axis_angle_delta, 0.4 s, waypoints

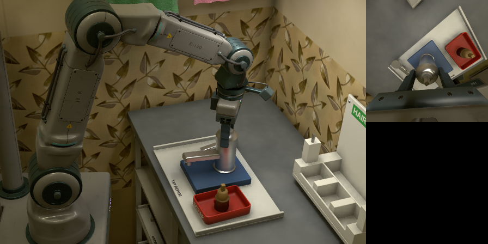R 470 144 971, 0 0 -100, -30 -96 0, 57. Camera 268 -1086 1853, 6 82 -56, 100 -5 3

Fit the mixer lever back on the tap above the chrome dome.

position: 0.0 0.0 0.9; rotation: 0.04 -0.10 -0.99 0.5; gripper: 6.8
